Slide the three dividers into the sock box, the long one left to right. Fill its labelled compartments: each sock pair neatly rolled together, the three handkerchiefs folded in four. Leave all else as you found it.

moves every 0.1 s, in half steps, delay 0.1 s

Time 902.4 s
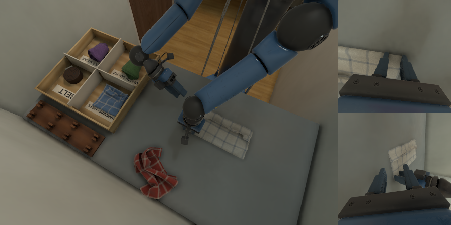C568 R506657337568562461553421469043e522583404 L514677304500600500413500550032e571568331

L503506499
L500506500
L500506500
L502506501
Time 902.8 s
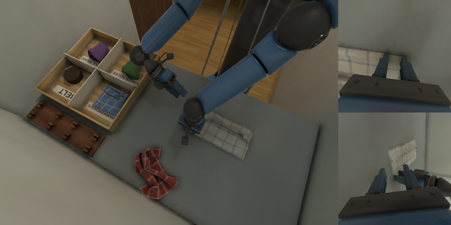C568 R506657337568562461553421469043e522583404 L514677304500600500413500550031e569566330

hold
hold
hold
L504506500500500500493
hold
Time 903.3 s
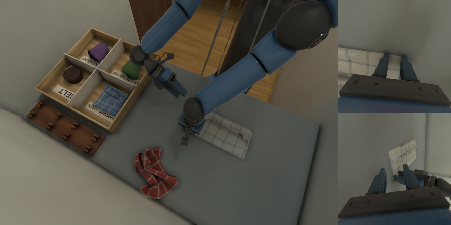C568 R506657337568562461553421469043e521583404 L514677304499600500413499550031e569566329

L507504500498500499490
L511504497
L511504497501500498490
L509504496
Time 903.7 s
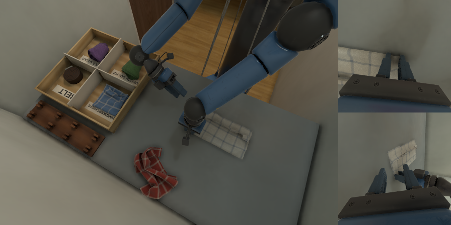C568 R506657337568562461553421469043e521583404 L515677304500600500413500550014e571567330

L509506496500500500493
L511506497498500499493
L515506497
L513506498501500498495
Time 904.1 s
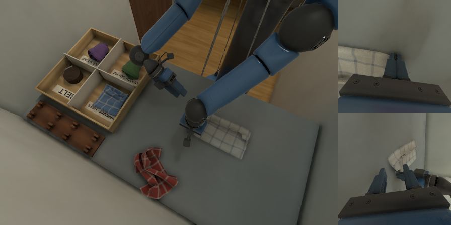C568 R506657337568562461553421469043e522583404 L517677303500600500413500550005e572568330

hold
hold
hold
hold
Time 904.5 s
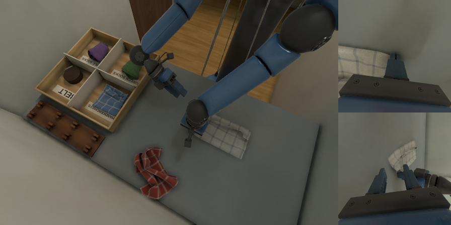C568 R506657337568562461553421469043e522583404 L517677303500600501413500550002e572568330

R500508493499500497500 L505492503498500499500
R499516486498500496500 L507480504
R499518486498500496500 L504472505
R500516488498500496500 L502472504
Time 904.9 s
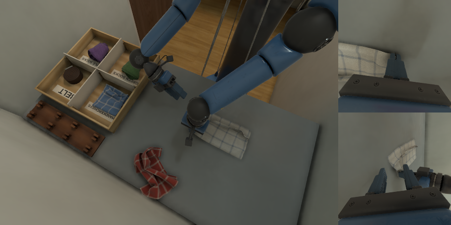C568 R506660335570559460551420470043e518583402 L518674303500600500413500550002e579573333

R500514488 L501472505500500504500
R498514487 L499472509499500509500
R500514488500500500500 L501474510501500510500
R502514489 L501474510501500510500
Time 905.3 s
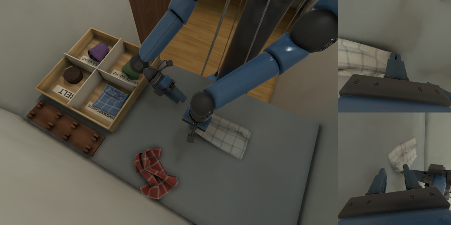C568 R506663332571558460550419471043e515583398 L518668305495600500413496550002e587577337

R501514491498500499500 L499474509501500510500
R501512491 L498474511501500510500
R501510491 L500474512501500510500
R502510492501500498500 L502476513501500510500
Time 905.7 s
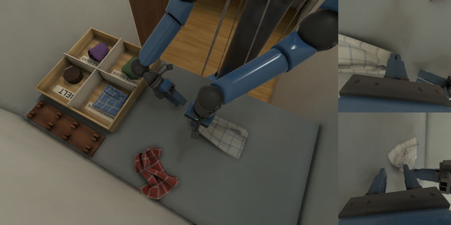C568 R507666330571557459550418471043e512582395 L518662307487599500414489550002e594580341

L501486510
hold
L500500500
R498500499
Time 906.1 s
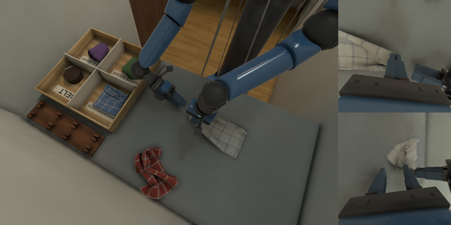C568 R507666329571557460549418471043e510582394 L518660308485599501414487549002e596580342

hold
hold
hold
hold
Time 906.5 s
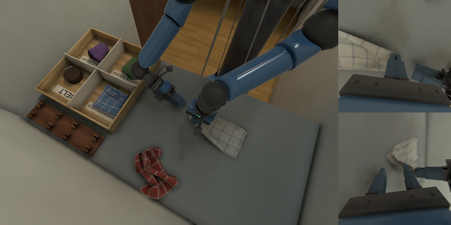C568 R506667329571557460549418471043e510582394 L518660308485599501414487549002e596580342

hold
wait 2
R505502496494490503503
R510504490490480506504
R511504488487476506500
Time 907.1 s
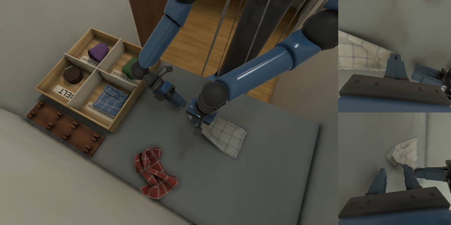C568 R507667329573557461552418476044e508581392 L518660308485599501414487549002e596580342

R512504491487476506500
R512502491487476506500
R512502491487476506505
R513502494490476506500
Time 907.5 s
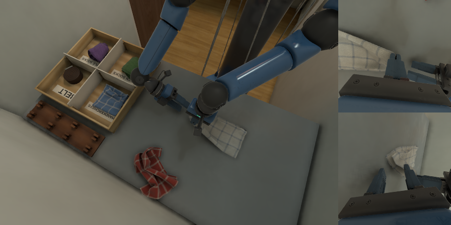C568 R510668326576557470559419495052e505579386 L518660308485599501414487549002e596580342

R513502494489476507500
R513502494487476506500
R513502494488478505500
R512500495494486503500
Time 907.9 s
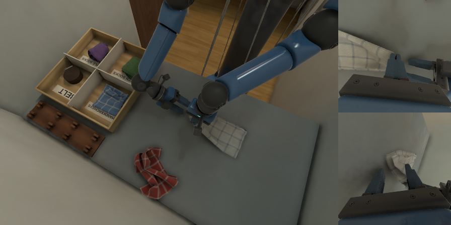C568 R513668325578558478562422513052e503577380 L518660308485599501414487549002e596580342

R514500496499496502503
R515500497500500500500
R515500497
R515500497
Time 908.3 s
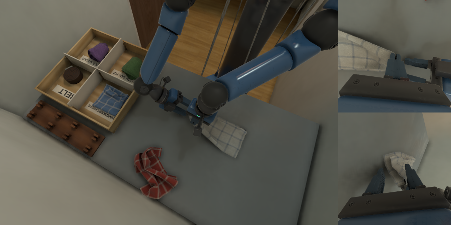C568 R516669324579559481562423517052e504577380 L518660308485599501414487549002e596580342

R515500497
R517500498
R516500500
R511500502
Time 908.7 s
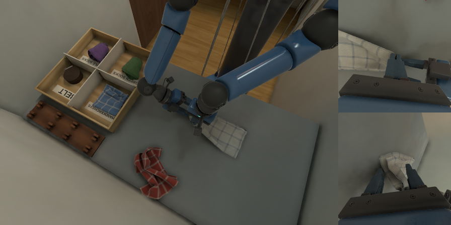C568 R520669323579559481562423517055e507579382 L518660308485599501414487549002e596580342

hold
hold
hold
R495500497 L497496501
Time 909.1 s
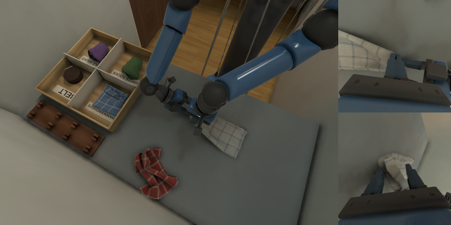C568 R520669324579559480562423517055e507579382 L518660308485599501414487549002e596580342

R490500494 L496490502
R487498495 L496488502499500502500
R489498496 L496490502
R489500496 L496490502
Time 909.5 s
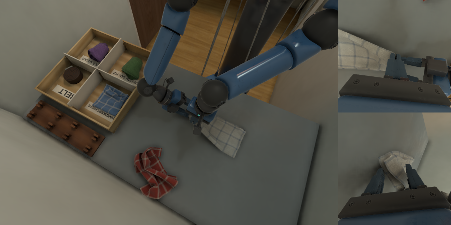C568 R518669322579559480562423517055e505577380 L517658309484599500414486550002e596580342

R487500495 L496488502
R489500496 L496488502
R490500497 L496490502
R493498496
